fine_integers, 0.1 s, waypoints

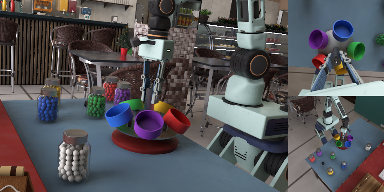R 404 -48 155, 1 0 -100, 34 -94 0, 29. Base. Camera 941 788 383, -51 -83 -23, -86 50 11
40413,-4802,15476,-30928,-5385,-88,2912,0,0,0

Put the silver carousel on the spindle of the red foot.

40413,-4804,15476,-30834,-5540,-51,6232,-3,-19,-1
